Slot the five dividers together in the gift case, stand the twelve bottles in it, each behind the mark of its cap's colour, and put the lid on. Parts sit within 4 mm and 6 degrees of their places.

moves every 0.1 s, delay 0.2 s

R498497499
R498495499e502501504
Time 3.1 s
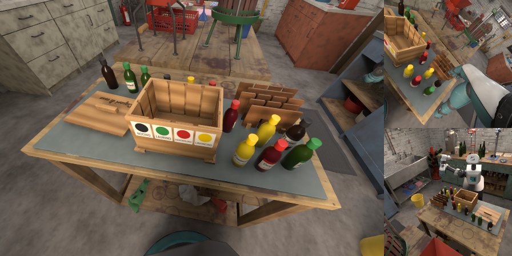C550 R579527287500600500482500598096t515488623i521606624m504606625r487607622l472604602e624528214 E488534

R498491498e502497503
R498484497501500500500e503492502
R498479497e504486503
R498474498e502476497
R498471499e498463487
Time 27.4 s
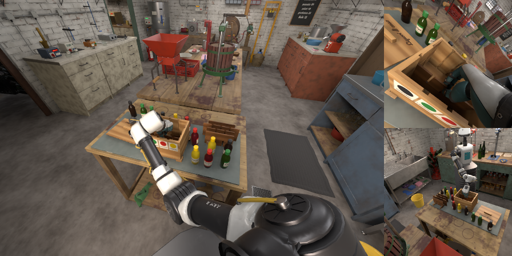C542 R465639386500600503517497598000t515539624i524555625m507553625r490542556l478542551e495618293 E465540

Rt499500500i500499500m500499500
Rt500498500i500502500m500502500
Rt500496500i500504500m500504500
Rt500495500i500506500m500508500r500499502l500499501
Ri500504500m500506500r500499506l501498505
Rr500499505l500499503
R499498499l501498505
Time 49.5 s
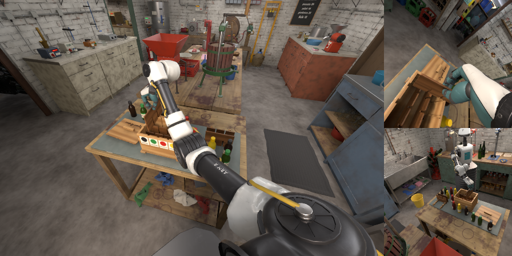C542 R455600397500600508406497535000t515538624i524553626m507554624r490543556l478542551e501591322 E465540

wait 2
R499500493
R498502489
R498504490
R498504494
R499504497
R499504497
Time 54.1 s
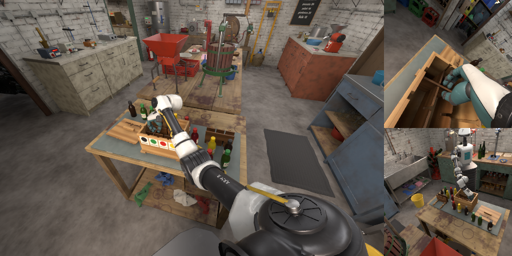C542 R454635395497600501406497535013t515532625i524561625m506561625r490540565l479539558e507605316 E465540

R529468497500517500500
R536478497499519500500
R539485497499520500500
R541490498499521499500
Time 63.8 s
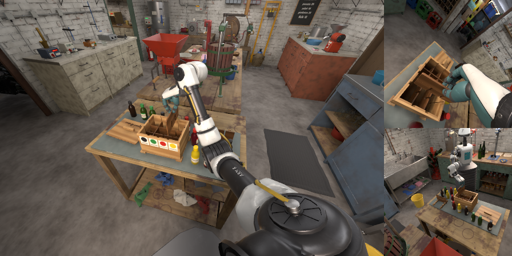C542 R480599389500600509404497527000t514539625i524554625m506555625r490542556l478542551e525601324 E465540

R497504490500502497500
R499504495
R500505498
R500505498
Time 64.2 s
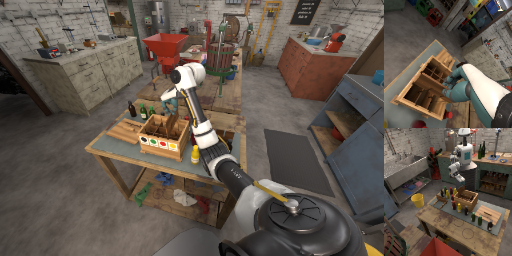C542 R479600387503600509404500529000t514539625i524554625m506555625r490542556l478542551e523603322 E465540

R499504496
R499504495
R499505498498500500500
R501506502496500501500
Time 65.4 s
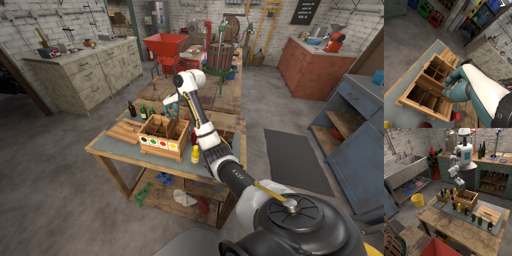C542 R480607388501600500404501529000t514539625i524554625m506555625r490542556l478542551e525604322 E465540

R499512498
R499524498
R500534499
R500539499
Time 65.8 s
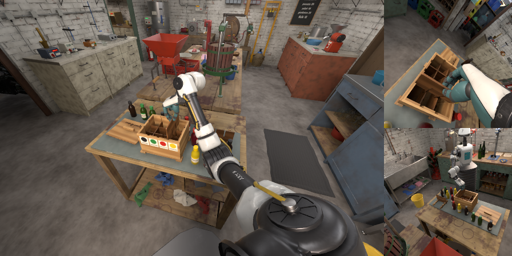C542 R480611388501600501404501529000t514539625i524554625m506555625r490542556l478542551e526605321 E465540

R500540498
R500537498
R499533498
R499525498
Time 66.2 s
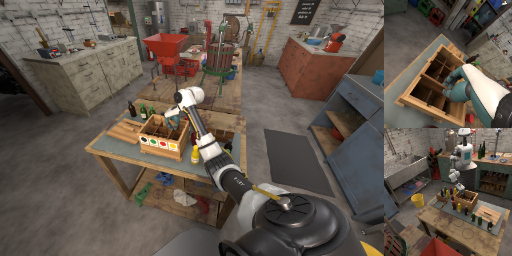C542 R480627388501600500404501529000t514539625i524554625m506555625r490542556l478542551e528611317 E465540

R500515498t503513495m500495498r500501500
R500506498
hold
hold
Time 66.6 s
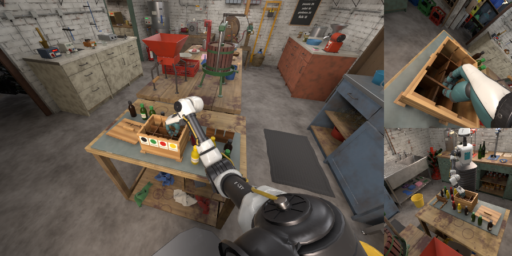C542 R480636388501600500404501529000t514539624i524554625m506555625r490542556l478542551e529615313 E465540

hold
Rt501506498i499497499m500497499
Rt500500501i500499500m500499500
Rt500498500i500502500m500502500
Rt500497500i500504500m500505500
Rt501495499i500506500m500506500r500499502l500499501
Rr500499504l500499504
Rr500499503l500499503
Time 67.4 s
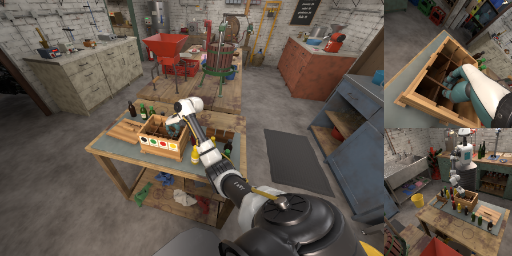C542 R480637387501600501404501529005t514537625i524556625m507557625r490543556l478542551e529615313 E465540

Rt500499500r500499506l501499505
R500495499r500499505
R500489499r500499505l501499504
R500477499t500499500i500502500m500501500r500500502l500500502
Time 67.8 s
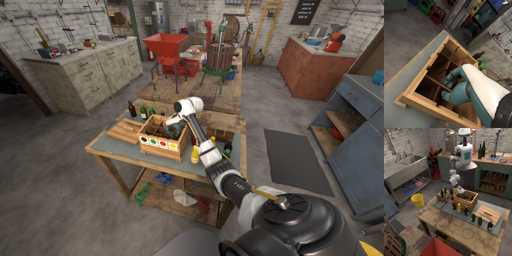C542 R480637388501600500404501529014t515532624i524561626m507561626r490541561l478540555e529615313 E465540

R500464499r500500501
R500458499r500500501l500500501
R499458498t500499500
R499466498
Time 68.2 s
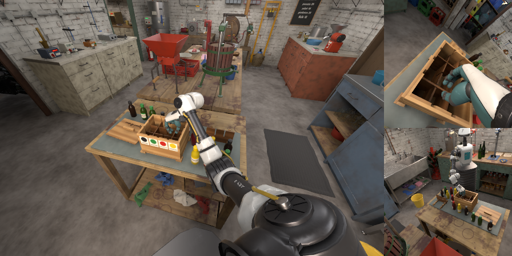C542 R480629388501600501404501529015t515532624i524562626m507562626r490540565l478539559e528613315 E465540

R500476498
R500486499
R500493499
hold
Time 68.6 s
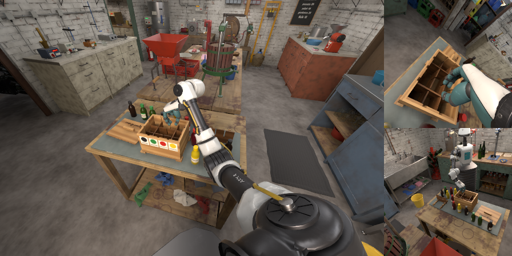C542 R480616388501600501404501529017t515531624i524563626m507562626r490540566l478539560e527608319 E465540

hold
B499500500
B492504500
B479511500
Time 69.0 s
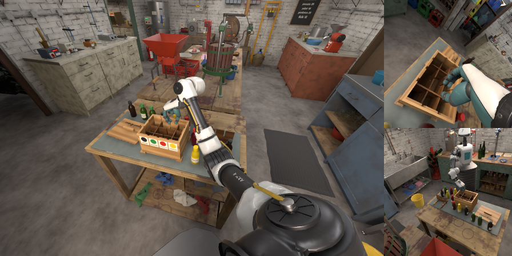C542 R480615388501600501404501529017t515531624i524563626m507562626r490540566l478539560e526607320 E465540

B465517500
B456521500
B454522500
B458520500
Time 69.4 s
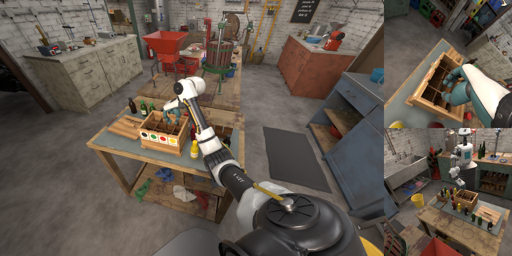C543 R480615386501600500404501529017t515531624i524563626m507562626r490540566l478539560e527608320 E465540

B468515500
B483508499
hold
hold
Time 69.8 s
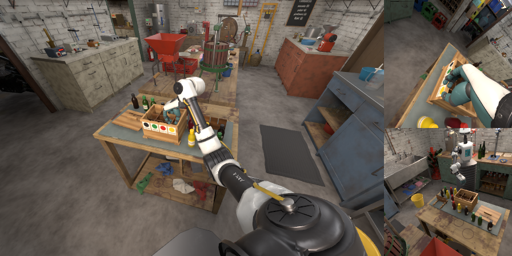C542 R480614389501600501404501529017t515531624i524563626m507562626r490540566l478539560e526607324 E465540

hold
hold
hold
R500496494501500500500
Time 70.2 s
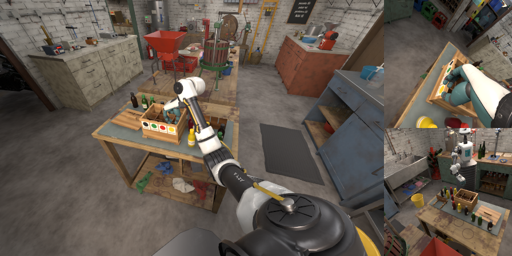C542 R480615388501600500404501529017t515531624i524563626m507562626r490540566l478539560e527607319 E465540

hold
hold
hold
hold
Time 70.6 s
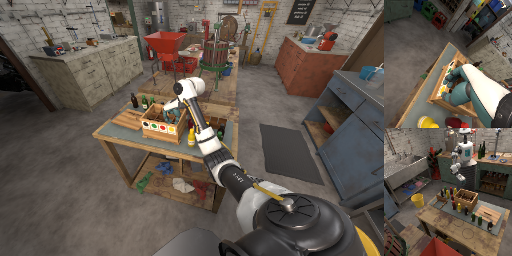C542 R480615388501600501404501529017t515531624i524563626m507562626r490540566l478539560e526608320 E465540

hold
R506499501500501500500
R514500505500502501500
R524502510499507503500
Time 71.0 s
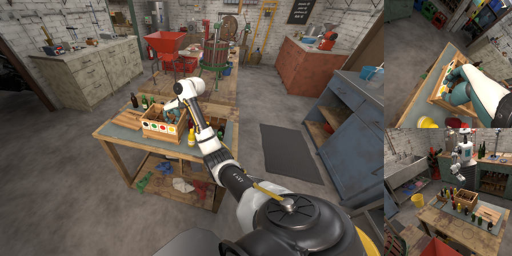C542 R480615388501600501404501529017t515531624i524563626m507562626r490540566l478539560e526608320 E465540

R530503514497512505500
R532504515496516506500
R530504514496517507500
R529504512497518507500
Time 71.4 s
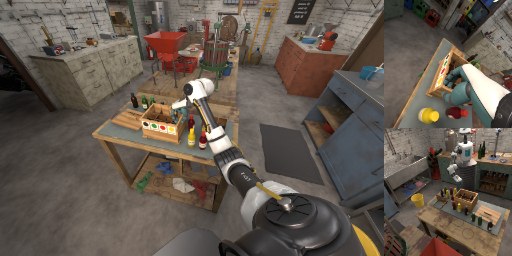C542 R490616392497600498409498540017t515531624i524563626m507562626r490540566l478539560e536607321 E465540

R529503512497518507500
R529503513496518508500
R530504513496519508500
R530505513496519507500
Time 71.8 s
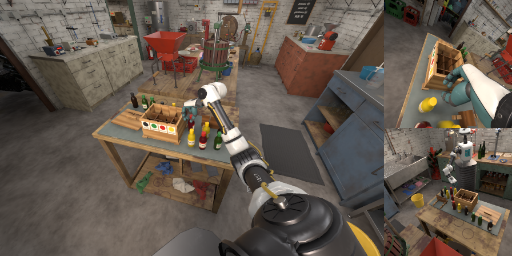C542 R499618397487599496420492559017t515531624i524563626m507562626r490540566l478539560e551607319 E465540

R529504513497518507500
R529504513497518507500
R529504512496518507500
R530504512496518507500
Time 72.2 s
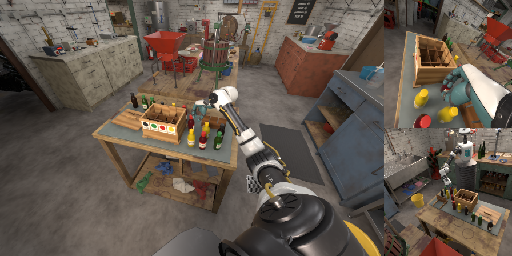C542 R511621403476597495439489578017t515531624i524563626m507562626r490540566l478539560e564604316 E465540

R530504512496518507500
R530505512496519507500
R529504512497518507500
R529504512497518507500
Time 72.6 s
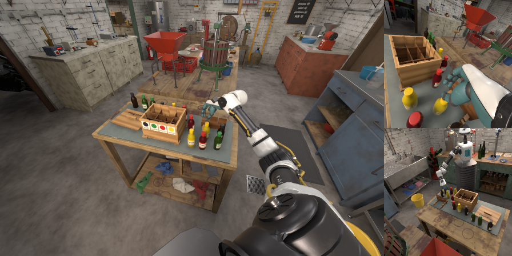C542 R524623409463593498465489593017t515531624i524563626m507562626r490540566l478539560e574601313 E465540

R529504512496518507500
R529505512496518507500
R528504512496518507500
R528505512496519507500
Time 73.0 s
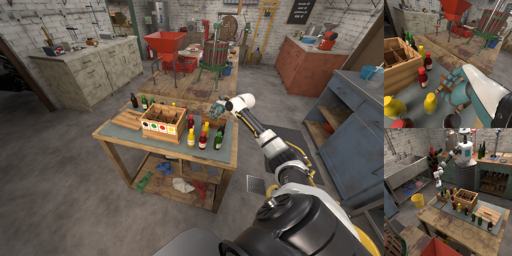C542 R536625415454589503490491599017t515531624i524563626m507562626r490540566l478539560e580598311 E465540

R528504512497518507500
R529505512497516506500
R530504512497514505500
R524503510498509503500
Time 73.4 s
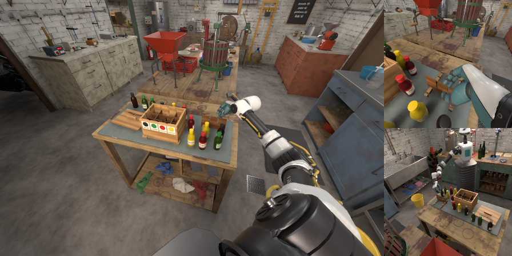C542 R547628420447584511516497599017t515531624i524563626m507562626r490540566l478539560e582596310 E465540

R517502507500505502500
R508504503
R502506500
hold
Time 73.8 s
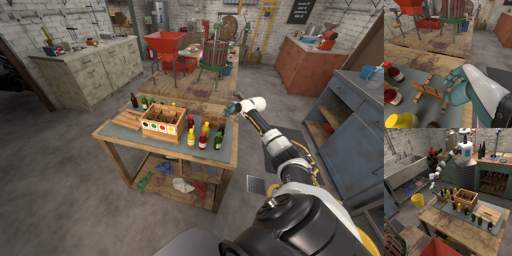C542 R556630425445582515527500596017t515531624i524563626m507562626r490540566l478539560e581595312 E465540

R499501498
hold
hold
hold
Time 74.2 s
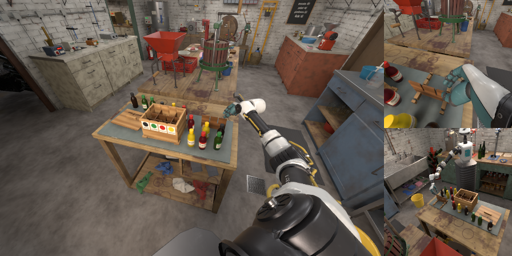C542 R556632425445582516527500596017t515531624i524563626m507562626r490540566l478539560e580596312 E465540

R499502498
R499508498
R499514498
R499517498t500505500i500494500m500494500
R499515498
